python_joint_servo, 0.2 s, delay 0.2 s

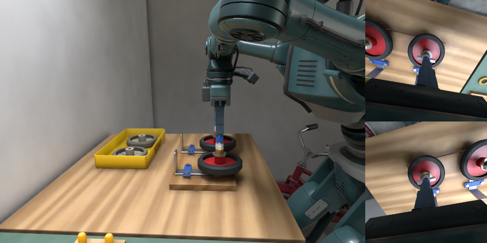R joints 105 34 -98 123 -80 84 -93, 345 -90 943, 0 0 -100, 0 100 0, 0. L joints 109 32 -103 122 -77 80 -93, 345 81 944, 0 0 -100, 1 100 0, 0. Torso joints 340. Base. Camera 369 771 1137, 10 -97 -24, -99 -10 -3
right.servo_j([1.826, 0.595, -1.713, 2.141, -1.394, 1.464, -1.617])
right.gripper.move(0.000)
left.servo_j([1.904, 0.554, -1.789, 2.128, -1.352, 1.391, -1.626])
left.gripper.move(0.000)
torso.move(0.340)
base.move(0.000, 0.000, 0.000)

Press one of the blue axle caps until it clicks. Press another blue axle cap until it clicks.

right.servo_j([1.789, 0.593, -1.739, 2.133, -1.440, 1.440, -1.622])
left.servo_j([1.868, 0.547, -1.816, 2.121, -1.397, 1.367, -1.624])
torso.move(0.339)
